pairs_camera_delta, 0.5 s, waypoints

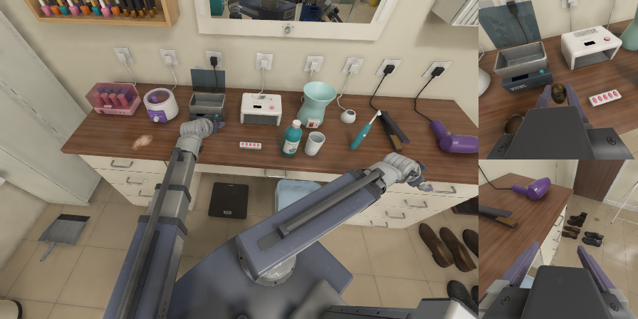R 623 63 683, 79 19 59, 24 79 -57, 80. L -90 -156 842, 24 -28 93, 95 25 -18, 29. Camera 720, 0 -58 -81

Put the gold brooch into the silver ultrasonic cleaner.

R: position x=+0 y=+0 z=+0 | L: position x=-64 y=-131 z=+87 rotation rx=+1.5 ry=-6.2 rz=-9.8 grip=-29
